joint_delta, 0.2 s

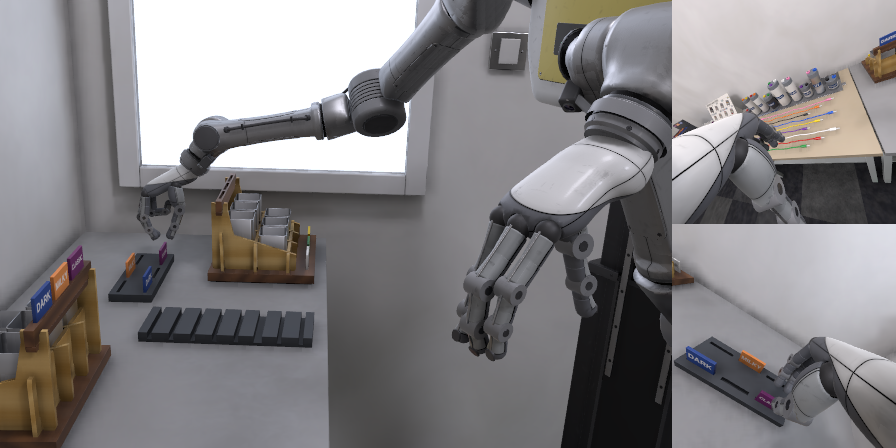R joints -4 48 16 63 55 -43 -3, 419 -796 78, 6 9 -99, 86 -51 0, 14, tips 16 36 134, 25 66 135, 7 65 135, -11 44 71. L joints 7 -2 -17 144 -12 -115 10, 444 199 322, 0 0 -100, -100 0 0, 104, tips 9 10 133, 25 -112 135, 6 -113 135, -11 -113 131. Torso joints 873. Base. Camera 852 540 560, -51 -80 -31, -85 53 4

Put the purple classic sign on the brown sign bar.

R518493490459514521470501t500500500i500500500m500500500r500500500 B500500500
